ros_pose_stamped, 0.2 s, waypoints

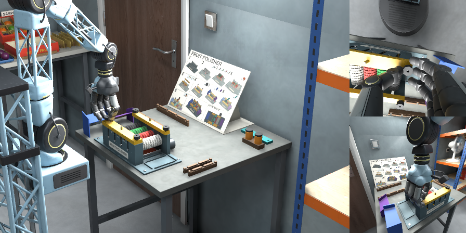R 406 114 143, 0 0 -100, -10 99 0, 22, tips 0 -23 176, 30 13 176, 0 22 178, -30 12 176. Base. Camera -761 -1801 1104, 57 72 -40, 78 -62 0
pose: {position: {x: 0.4056, y: 0.1141, z: 0.1425}, orientation: {x: -0.052, y: 0.999, z: -0.001, w: 0.001}}
gripper: {position: 0.0215}
thumb: {thumb_x: 0.0000, thumb_y: -0.0228, thumb_z: 0.1762}
index: {index_x: 0.0303, index_y: 0.0127, index_z: 0.1759}
middle: {middle_x: 0.0000, middle_y: 0.0220, middle_z: 0.1778}
ring: {ring_x: -0.0303, ring_y: 0.0119, ring_z: 0.1758}
base: {forward: 0.0000, left: 0.0000, turn_left: 0.000}

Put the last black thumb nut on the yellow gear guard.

pose: {position: {x: 0.4050, y: 0.1150, z: 0.1424}, orientation: {x: 0.144, y: 0.990, z: 0.001, w: -0.001}}
gripper: {position: 0.0066}
thumb: {thumb_x: 0.0000, thumb_y: -0.0131, thumb_z: 0.1729}
index: {index_x: 0.0303, index_y: 0.0125, index_z: 0.1760}
middle: {middle_x: 0.0000, middle_y: 0.0101, middle_z: 0.1738}
ring: {ring_x: -0.0303, ring_y: 0.0123, ring_z: 0.1759}
base: {forward: -0.0001, left: 0.0000, turn_left: 0.000}
